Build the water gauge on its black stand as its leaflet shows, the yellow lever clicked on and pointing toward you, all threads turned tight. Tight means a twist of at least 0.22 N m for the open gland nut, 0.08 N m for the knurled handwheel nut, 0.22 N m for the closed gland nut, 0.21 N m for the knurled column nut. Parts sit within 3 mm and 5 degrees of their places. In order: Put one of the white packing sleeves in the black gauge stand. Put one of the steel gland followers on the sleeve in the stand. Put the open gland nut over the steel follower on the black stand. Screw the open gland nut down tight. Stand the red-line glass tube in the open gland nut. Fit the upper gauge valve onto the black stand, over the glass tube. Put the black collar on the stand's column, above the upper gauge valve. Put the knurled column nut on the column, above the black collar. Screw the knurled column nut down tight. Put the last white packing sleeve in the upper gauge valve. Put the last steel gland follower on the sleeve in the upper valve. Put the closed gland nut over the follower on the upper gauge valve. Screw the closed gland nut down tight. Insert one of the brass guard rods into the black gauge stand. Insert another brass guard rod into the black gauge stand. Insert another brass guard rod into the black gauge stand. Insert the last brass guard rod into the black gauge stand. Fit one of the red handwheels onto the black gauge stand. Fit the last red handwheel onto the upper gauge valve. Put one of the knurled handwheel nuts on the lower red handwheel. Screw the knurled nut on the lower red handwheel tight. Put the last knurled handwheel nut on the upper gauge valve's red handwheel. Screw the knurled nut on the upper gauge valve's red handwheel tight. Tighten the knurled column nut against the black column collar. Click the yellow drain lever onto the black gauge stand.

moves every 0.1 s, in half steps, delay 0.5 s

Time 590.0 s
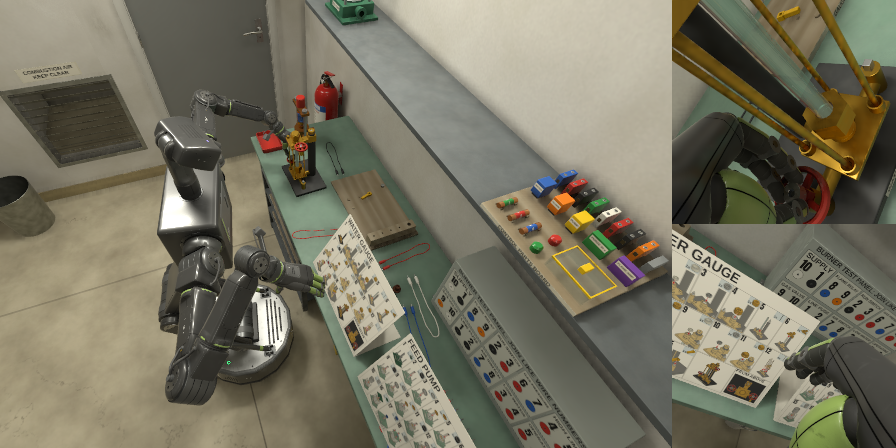C553 R485731361500600500598500520096t515488623i521606624m504606625r487607622l472604602e431716294 L459804576500600501402500518007t518468624i524442626m504449624r490458556l478458551e376720555

Lt498506500i500492500m500486501r500502503l500500502
L500498497t497505500m501485500r500502506l501502505
Lt498501500i499496500m502489500r500502506l501503505
Lt499498500m502497500r500500503l501502505
L498486499i499501500m501501501r500500502l500500503
L498474499t499498500r500500502l500500502
L500468500l500500502
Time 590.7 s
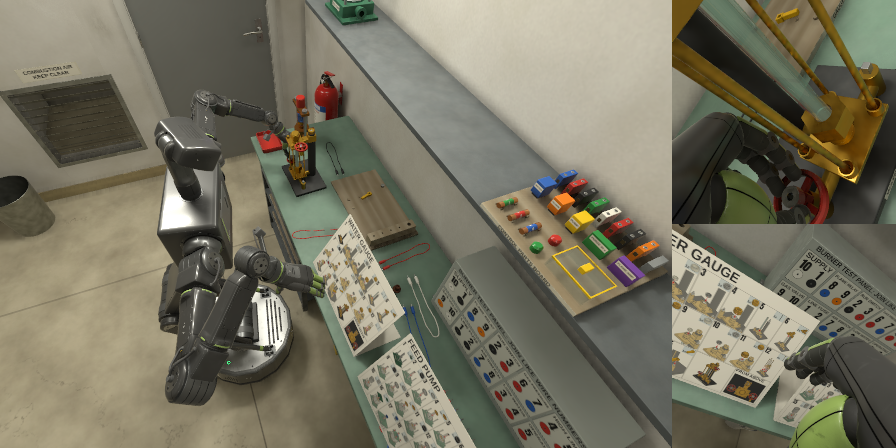C553 R485731360500600500598500520096t515488623i521606624m504606625r487607622l472604602e431716293 L460804575500600500402500519024t517474624i524435626m505436625r490459559l478458553e376721555

L500472500m500501500r500500502
L498482499r500500502
Lr500500502
hold
hold
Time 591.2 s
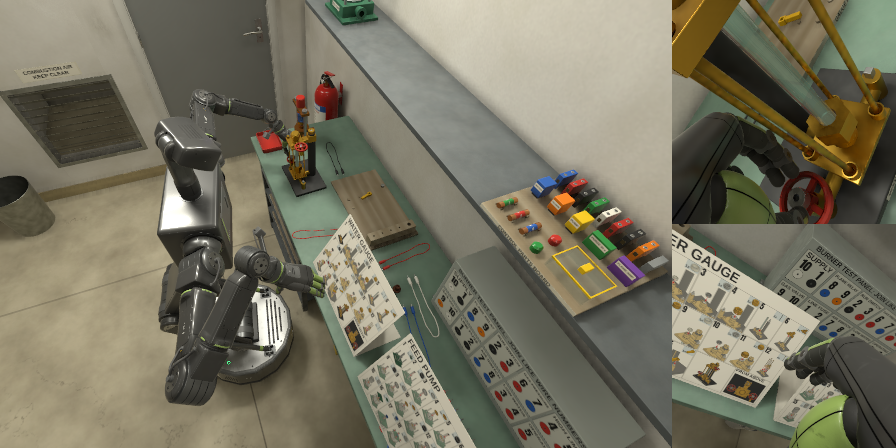C553 R485731360500600500598500520096t515488623i521606624m504606625r487607622l472604602e431716293 L460800575500600500402500518023t515472624i523434626m506434626r490460564l478460558e375719555

hold
hold
L503498497
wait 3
L498500499500492500500
L498502499500482500500
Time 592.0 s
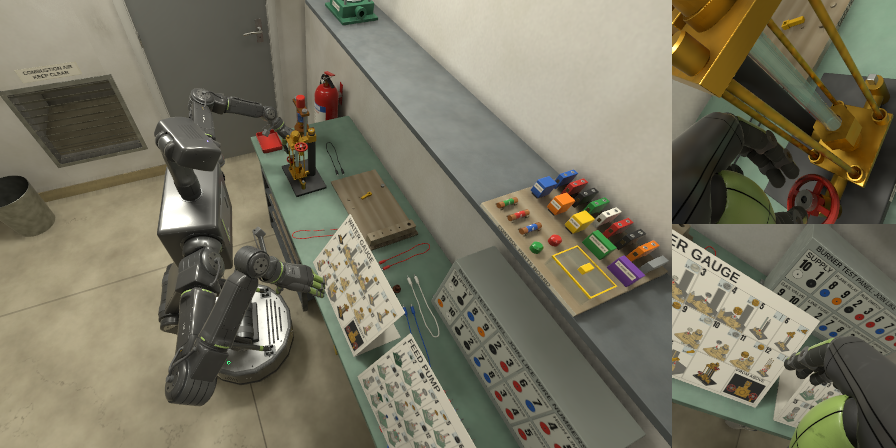C553 R485731360500600500598500520096t515488623i521606624m504606625r487607622l472604602e431716294 L460798575500600500402500518023t515472624i523435626m506434626r490460566l478460559e374719555

L498504499500472500500
L498506499500466500500
L500506500502464501500
L500508500502464501500
L500510500500464500500
L500512500501466498500
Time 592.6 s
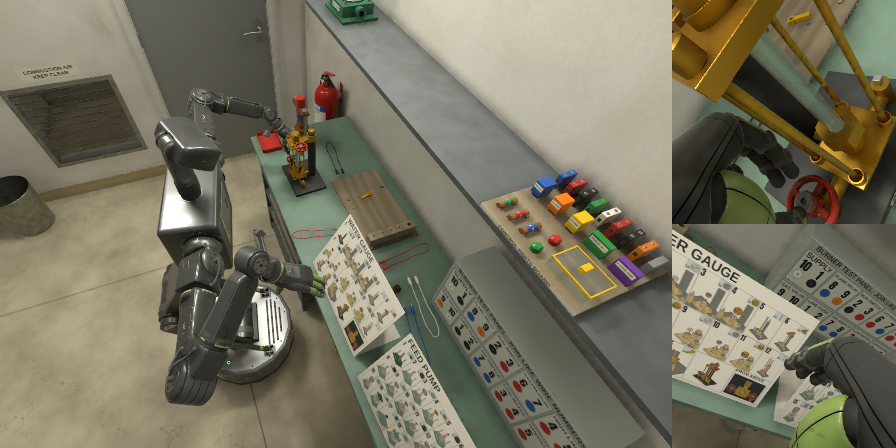C553 R485731360500600500598500520096t515488623i521606624m504606625r487607622l472604602e431716294 L460799575500600500400500509023t515472624i523435626m506434626r490460566l478460559e373717554

L500512500501474498500
L501512498500484500500
L501508498
L498502499500498500500
hold
